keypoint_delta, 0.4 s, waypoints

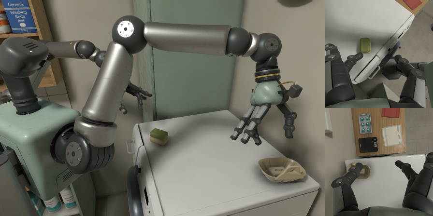R 289 306 420, 10 91 -40, -97 0 -24, 79, tips 0 -49 145, 23 103 129, 0 48 147, -23 102 130. L -139 354 726, 50 77 -39, -62 0 -79, 76, tips 0 48 145, 23 -97 134, 0 -46 146, -23 -102 130. Camera 550, -1 45 89, 100 3 0

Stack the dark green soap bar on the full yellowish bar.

done
